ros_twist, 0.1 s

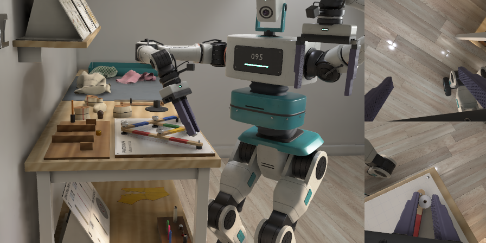R 453 -41 74, -12 48 -87, 97 25 0, 24. L 426 370 273, 0 0 -100, 0 -100 0, 128. Base. Camera 1542 821 452, -74 -62 -24, -65 76 3

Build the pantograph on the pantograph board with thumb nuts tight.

right_twist: {linear: {x: -0.046, y: 0.046, z: -0.037}, angular: {x: 0.00, y: 0.07, z: 0.26}}
right_gripper: {position: 0.000}
left_twist: {linear: {x: 0.000, y: 0.000, z: 0.000}, angular: {x: 0.00, y: 0.00, z: 0.00}}
left_gripper: {position: 0.128}
cmd_vel: {linear: {x: 0.000, y: 0.000}, angular: {z: 0.00}}
